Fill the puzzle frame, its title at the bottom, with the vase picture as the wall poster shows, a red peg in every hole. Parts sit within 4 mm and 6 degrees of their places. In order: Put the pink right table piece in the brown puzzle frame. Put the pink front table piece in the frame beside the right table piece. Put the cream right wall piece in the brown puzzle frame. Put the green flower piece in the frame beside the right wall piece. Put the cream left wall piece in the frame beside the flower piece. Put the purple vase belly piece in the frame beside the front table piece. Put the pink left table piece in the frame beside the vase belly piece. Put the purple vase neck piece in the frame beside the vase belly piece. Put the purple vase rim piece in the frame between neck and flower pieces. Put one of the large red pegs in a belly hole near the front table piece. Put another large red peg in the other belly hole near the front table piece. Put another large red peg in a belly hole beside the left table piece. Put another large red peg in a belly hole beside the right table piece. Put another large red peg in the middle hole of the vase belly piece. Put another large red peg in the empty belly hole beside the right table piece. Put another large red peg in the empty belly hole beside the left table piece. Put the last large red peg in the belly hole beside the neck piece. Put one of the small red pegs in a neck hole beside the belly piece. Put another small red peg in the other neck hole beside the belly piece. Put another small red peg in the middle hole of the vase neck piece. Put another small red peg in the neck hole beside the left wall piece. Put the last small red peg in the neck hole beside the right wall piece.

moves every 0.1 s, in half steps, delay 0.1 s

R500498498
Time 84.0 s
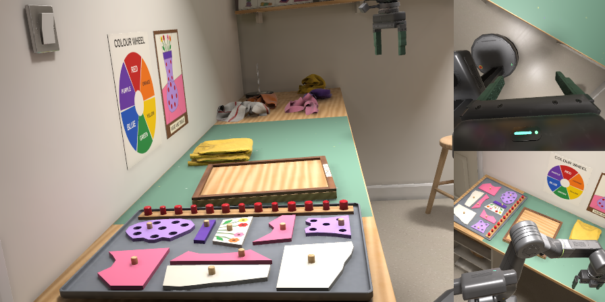C513 R629537685500600500465500594110e664436610

B502502499
B508507496
R499500496 B516514492
B525522489
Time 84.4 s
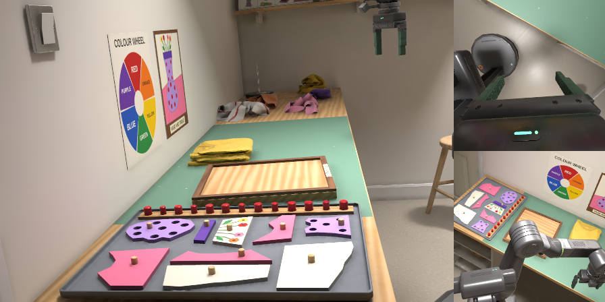C513 R629537683500600499466501594110e663436608

B532529486
B538534482
B543537480
B548541478
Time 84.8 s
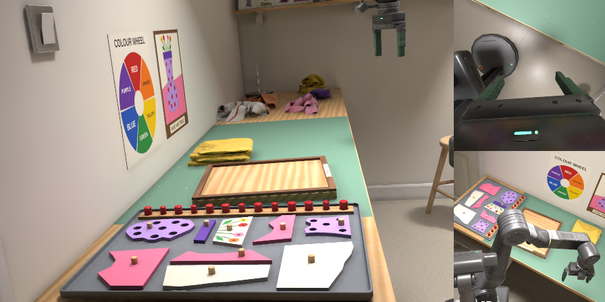C513 R624537669500600500470500596110e656436594

B550543477
B551544476
B551544477
B550543477
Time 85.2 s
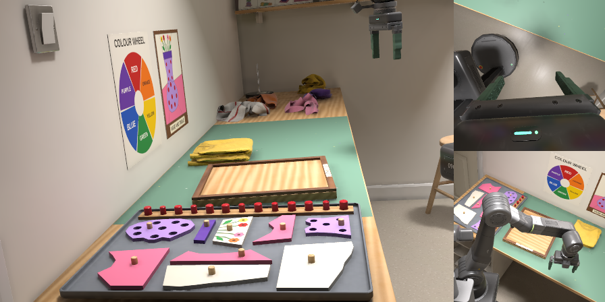C513 R615537649500600500477500597110e642436573

B547540478
B542536480
B536532483
B529526487
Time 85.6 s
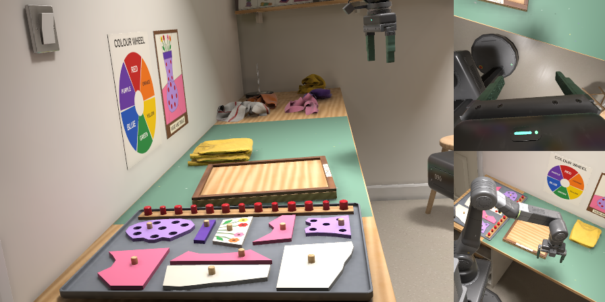C513 R606537632500600500483500599110e628436554

B522520490
B514513493
B507506497
hold
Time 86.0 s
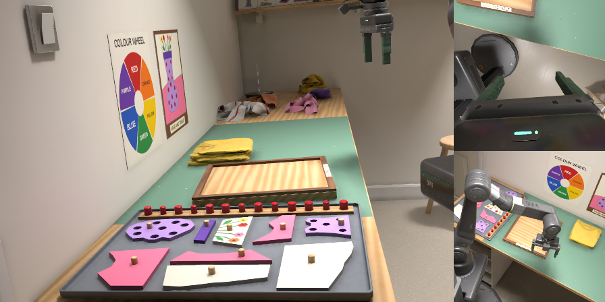C513 R601537624500600500486500599110e620436544

hold
hold
hold
R489502486500502500460
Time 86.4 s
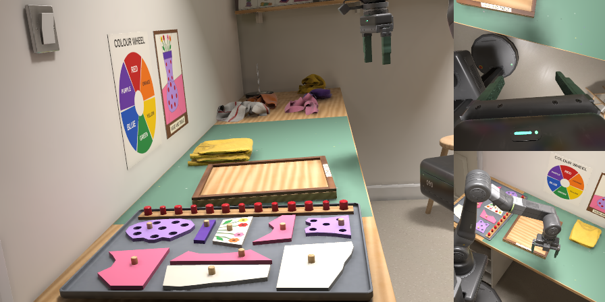C513 R602537624500600500486500599110e620436544

R476504474500504500460
R462508463500506500460
R450512455500508500500
R437516441500512500500
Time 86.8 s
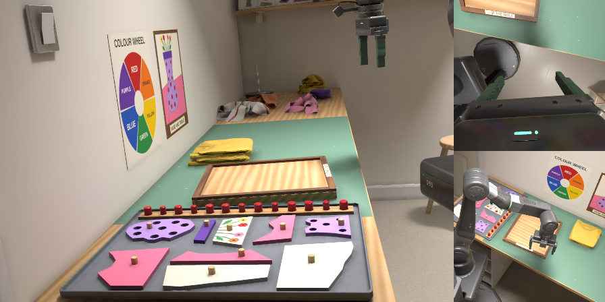C513 R596539618500600500490501599104e619436541

R427518429500514500460
R422518424500514500460
R420520424500514502466
R420520424500514502500
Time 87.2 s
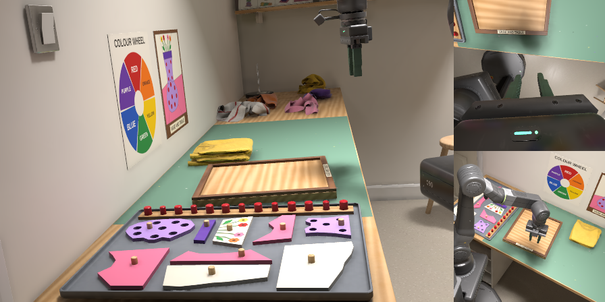C513 R580543604501600500500500600024e617435535

R419520422498514502500
R417520423498516502500
R420520424498516500500
R420520424500514500500
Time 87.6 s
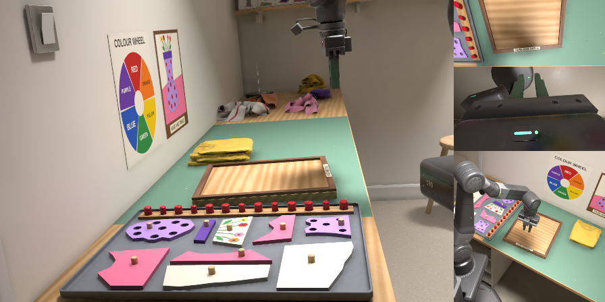C513 R563547587501600500511500599022e613435531

R420520424500514502500
R419520422498514502500
R418520425498514502500
R418520425498514502500
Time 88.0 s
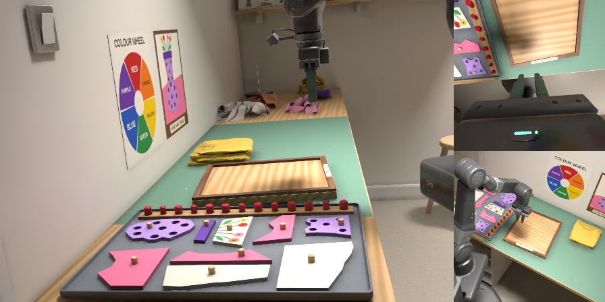C513 R545552571501600500521500598022e605436528

R420520424498516500500
R420520424498516500500
R420520424500514502500
R418520425500514502500
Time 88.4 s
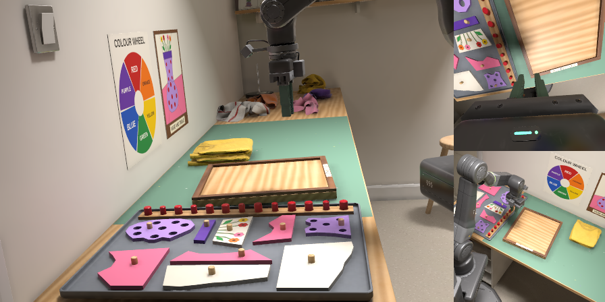C513 R528556555501600500532500595022e595439525

R418520425498514502500
R420522426498514500500
R420522426498514500500
R420522424498514502500
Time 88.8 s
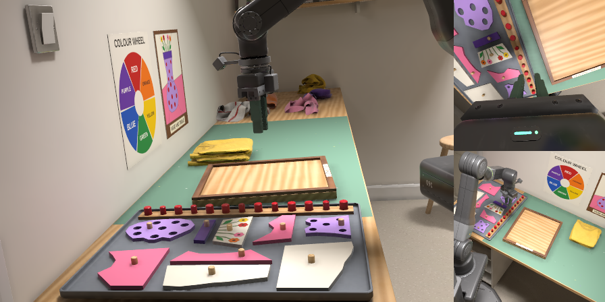C513 R511561539501600500542500591022e582444519

R420520424500516502500
R420520426500516502500
R420522426498514500500
R422522426498514500500
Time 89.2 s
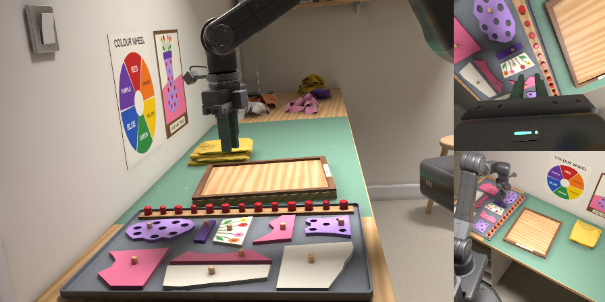C513 R493566522500600500552499585022e569452512

R422522426498514502500
R422522426500514502500
R422524428500514500500
R422526428498514502500
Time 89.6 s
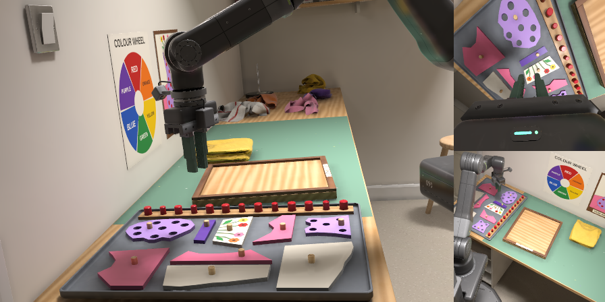C513 R476571506501600500561499579022e557463504

R422526428498514502500
R422528428500514502500
R424532427500514500500
R427540429498514500500
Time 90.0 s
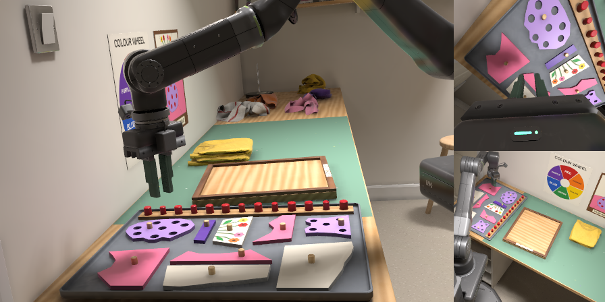C513 R459577490500600500569499572022e545479495

R432548436498512502500
R450560455498508502500
R470564473500506502500
R488552490
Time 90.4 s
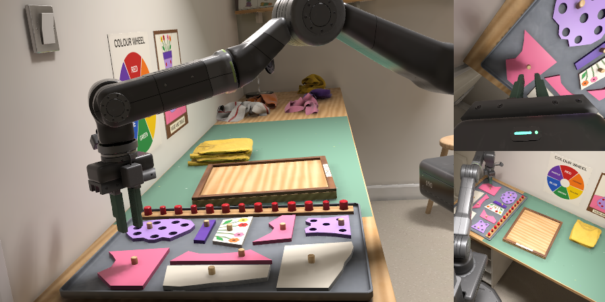C513 R446589478501600500575500567022e535501488

R497532496
R502512502
hold
hold
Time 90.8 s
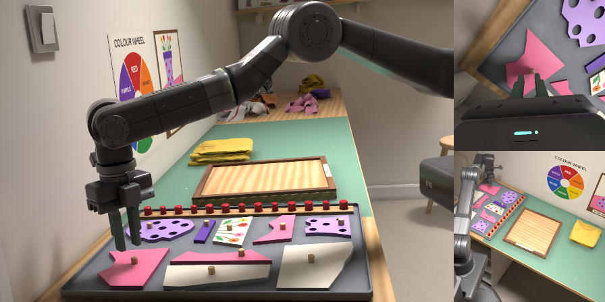C513 R445595477500600500575500566022e533507486

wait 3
R502498502
hold
hold
R505504505
R508512509
R508524509
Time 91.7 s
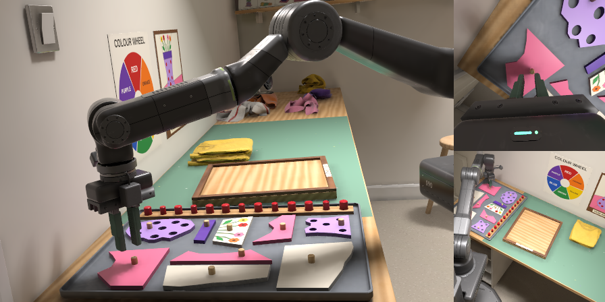C513 R445596478500600500575500566022e533507487

R505532507
R505530505
R503520504
R500512502
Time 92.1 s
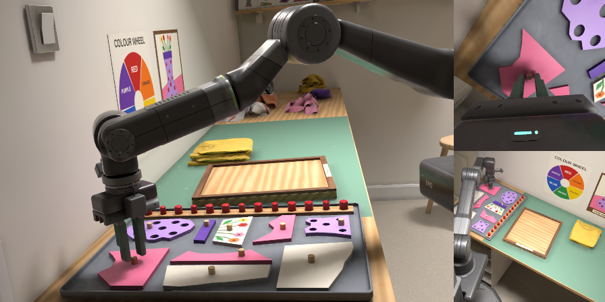C513 R446602479500600500575500566022e533508487

R500508502
hold
hold
R502498500498500500485
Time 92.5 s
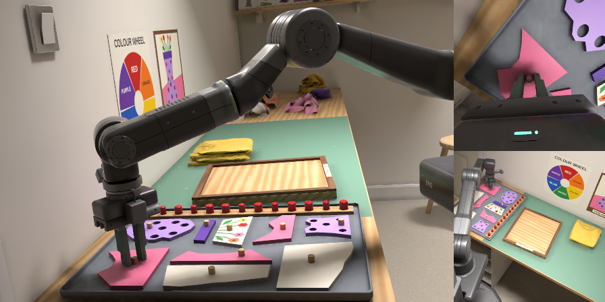C513 R446604479500600500575500566022e532510487

hold
R502498502500500500500
hold
hold
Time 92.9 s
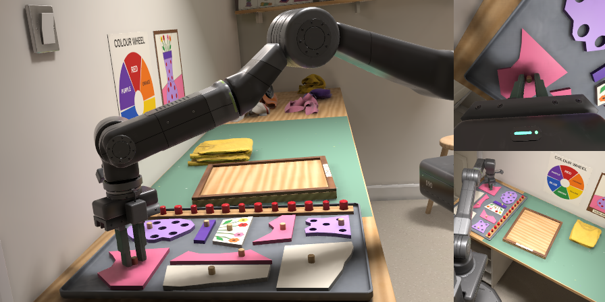C513 R446604479500600500575500566012e532510487

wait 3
R502492500
R502482500
R502466502
R505454505
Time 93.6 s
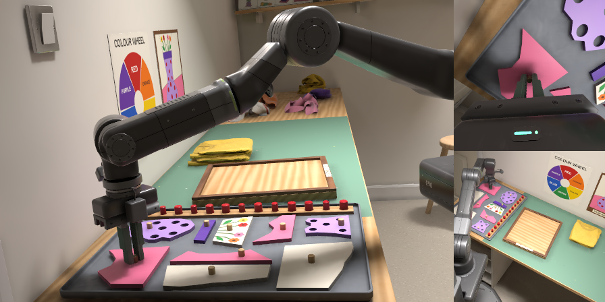C513 R446602479500600500575500566011e532509487

R515438524500492500500
R531432545500484500500
R549446570500476500500
R560470586500470500500
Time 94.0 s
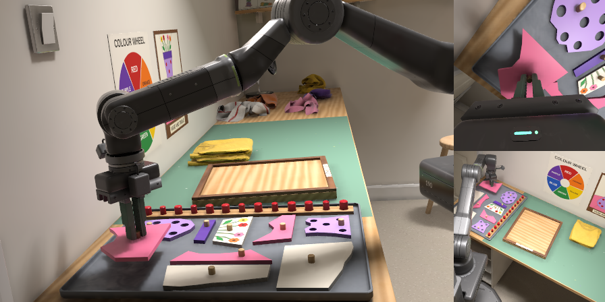C513 R449591484500600500571500570011e536497490

R564488595500468500500
R564496595500466498500
R566498595502466498500
R566498597502466500500
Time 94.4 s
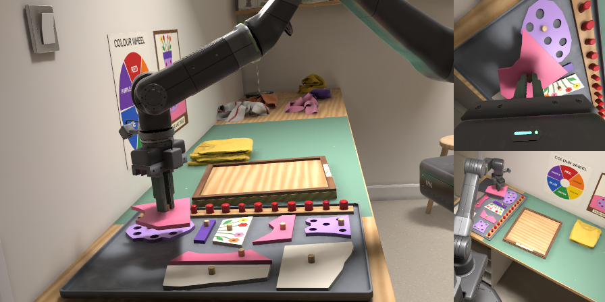C513 R462587503500600499552501585011e542481501

R566498597500466500500
R566498595500466500500
R564498595502466500500
R564496595502466500500
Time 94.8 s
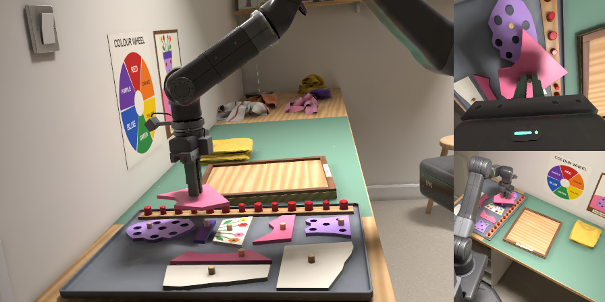C513 R476587524500600499529501596011e548471512

R566498595500466500500
R566498595500466500500
R566498595502466500500
R566498595502466500500
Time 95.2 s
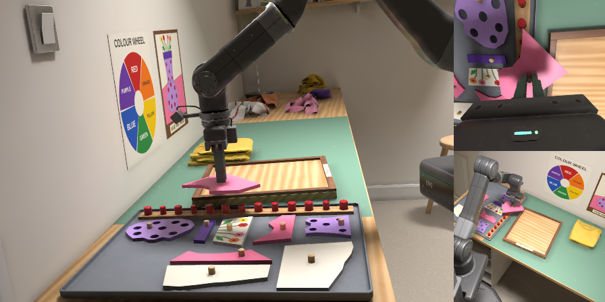C513 R490587545500600499504501600011e554465523

R566498595502468500500
R566498595502468500500
R566498595500466500500
R566498595500466500500
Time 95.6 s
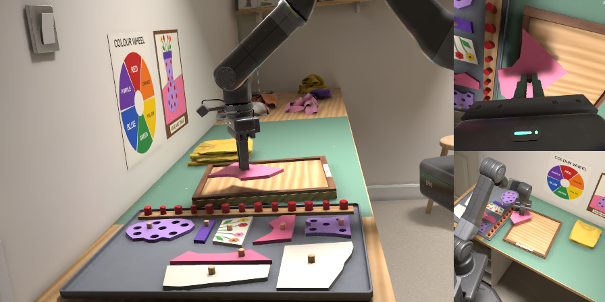C513 R503587566500600500479500598011e560462535

R566498595502466498500
R564498593502466500500
R565498593502466500500
R566498595502466500500
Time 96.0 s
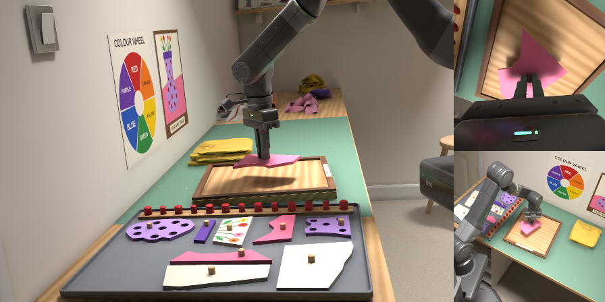C513 R517587587500600499455501589011e566460547

R565498593500466500500
R563502589500468500500
R551516571502474500500
R536530550502480500500
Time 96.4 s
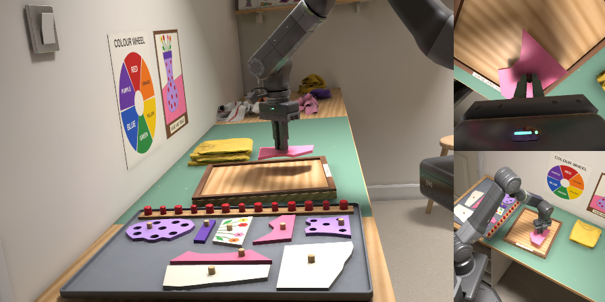C513 R531588607500600499434501575011e571461559

R519534525
R508530509
R502518500
hold
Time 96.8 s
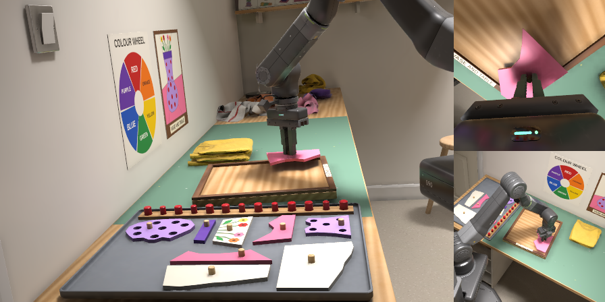C513 R535594614500600500428500569011e571466565

hold
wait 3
R501498496
hold
hold
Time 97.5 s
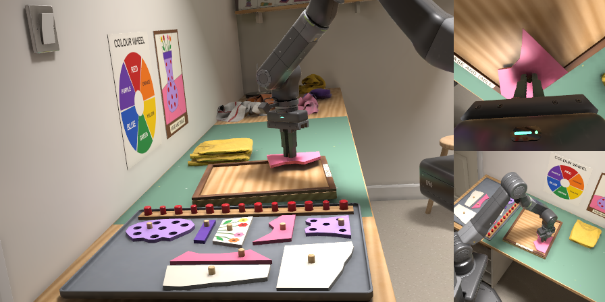C513 R535596614500600500428500569011e570466565

hold
R502492498
R502488498
R501488496
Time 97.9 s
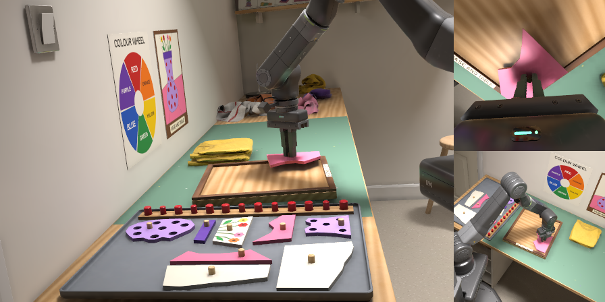C513 R535595614500600500428500569011e570466565

R501492494500498500500
R501504494
R501516496
R502514498
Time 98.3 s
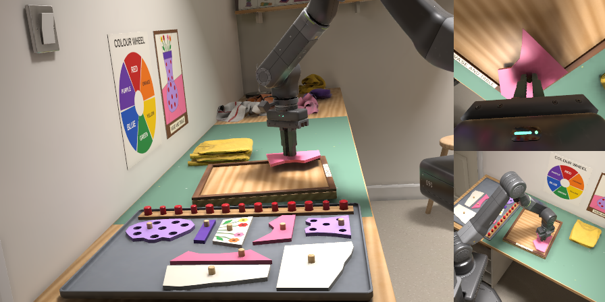C513 R535595613500600500427500568011e571465564

R502504500
R502498500
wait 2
R502504498
R502510498
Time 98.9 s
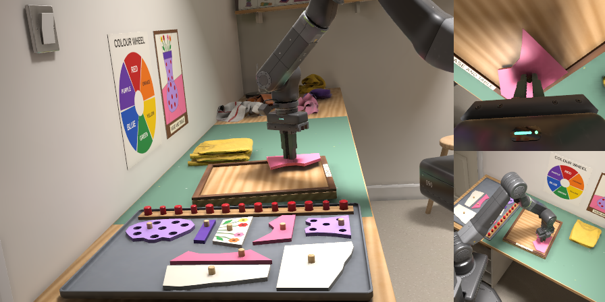C513 R535597613500600500427500568011e570466565

R502512500
R502510500
R504508501
R507504503
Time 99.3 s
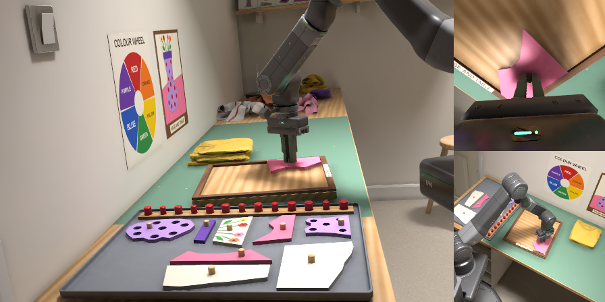C513 R535599613500600500427500568011e569468566

hold
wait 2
R502498502
hold
R502498502
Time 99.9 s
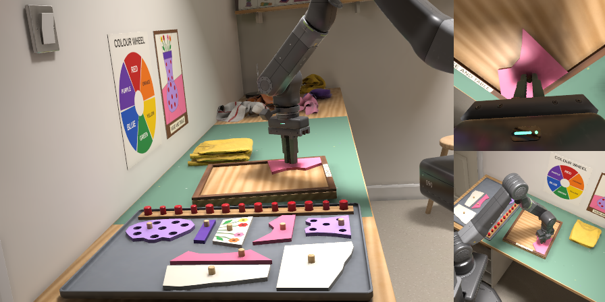C513 R536600614500600500427500568011e569468567

hold
hold
R502498502502502500510
hold
R502498502500500500500
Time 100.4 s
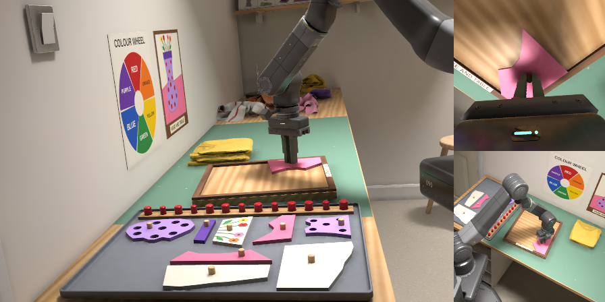C513 R536600614500600500428500569011e569468567

hold
hold
R502498498
R502494498
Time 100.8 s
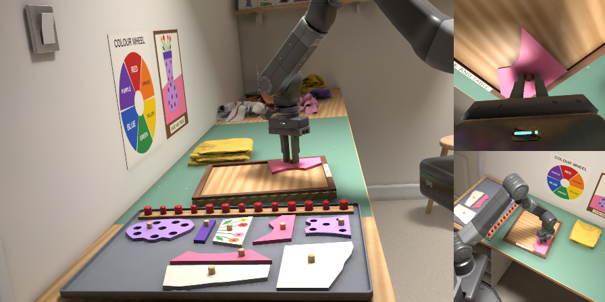C513 R536600614500600499427501569021e569469567

R502488498
R502478498
R502464498
R497454484500502500500
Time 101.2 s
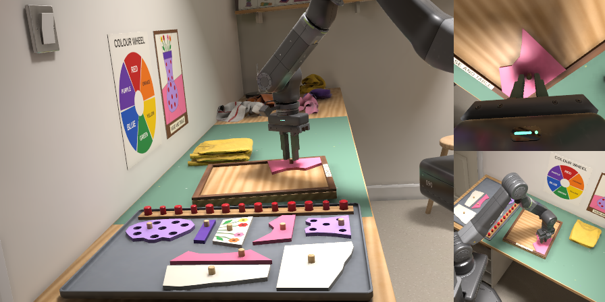C513 R536597614500600500427500569021e570467566

R489450455500506500500
R481460426500510500500
R475478405500514500500
R471494396500516500500
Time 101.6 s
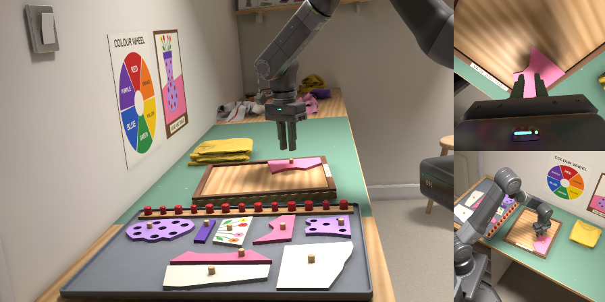C513 R533588603500600500431500573021e572460558

R469498394500516500500
R469498394500516500500
R470498392500516500500
R472500391498516500500
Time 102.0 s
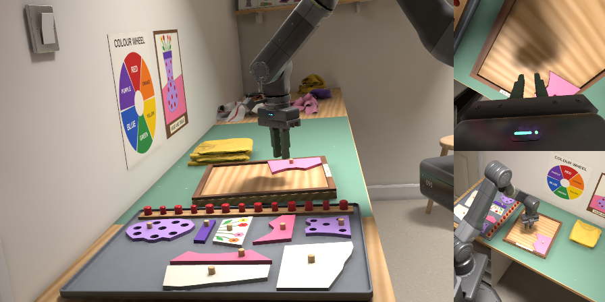C513 R526588580501600501441500581021e570456545

R471500394498514500500
R469498394498514502500
R470498392500516502500
R473498393500516500500
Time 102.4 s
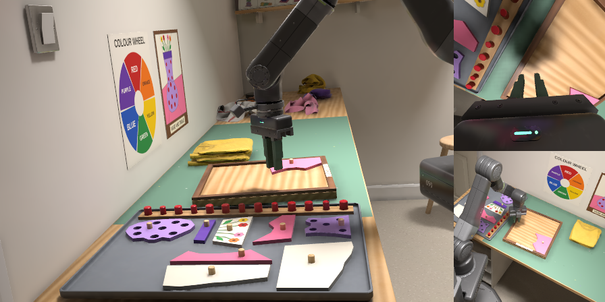C513 R519588557500600500450500587021e567455532

R471498394498516500500
R471498394498516500500
R471498394498516500500
R471500394498516500500
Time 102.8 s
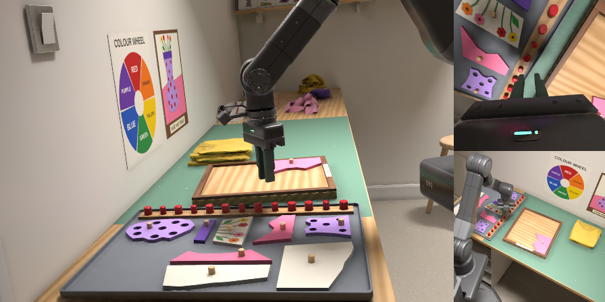C513 R513588534500600500461500592021e566455519

R471500394498516500500
R469498394498514500500
R471498394500514500500
R471498394500516500500
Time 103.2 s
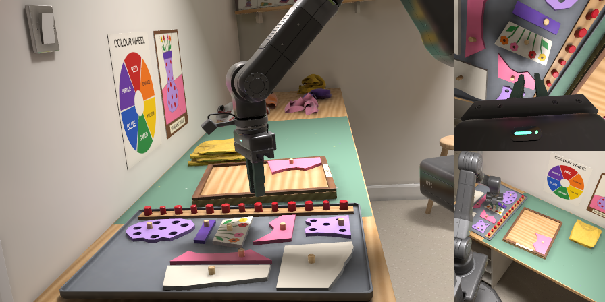C513 R506588511500600500472500596021e564456506

R471498394498516500500
R471502396498516500500
R471510398498516500500
R474522411498512502500
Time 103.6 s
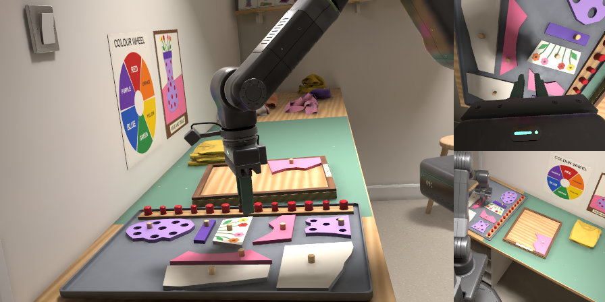C513 R500588488501600500484500599021e562460494

R482534438500508500500
R491538465500506500500
R497534486
R502522498
